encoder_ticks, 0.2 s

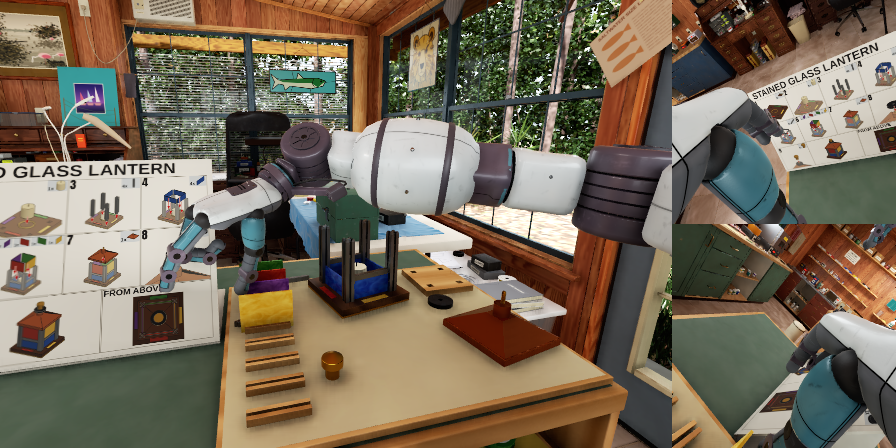R joints -53 134 94 85 136 -59 -66, 812 -94 99, 9 33 -94, -6 94 33, 59, tips 22 3 153, 21 112 155, 9 54 93. L joints 143 45 -69 103 78 -100 55, 740 171 348, 0 0 -100, -100 0 0, 119, tips 22 14 152, 30 -130 154, 6 -130 154. Torso joints 281. Base. Camera 319 20 311, 79 -55 -26, -57 -82 0
1446,3576,3116,3017,3601,1374,1292,59,22,3,153,21,112,155,9,54,93,3680,2563,1264,3224,2936,914,2669,119,22,14,152,30,-130,154,6,-130,154,281,0,0,2048

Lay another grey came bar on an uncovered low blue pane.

1444,3577,3115,3018,3600,1378,1291,59,22,3,153,21,112,154,9,54,93,3680,2563,1264,3224,2936,914,2669,119,22,14,152,30,-130,154,6,-130,154,281,0,0,2048
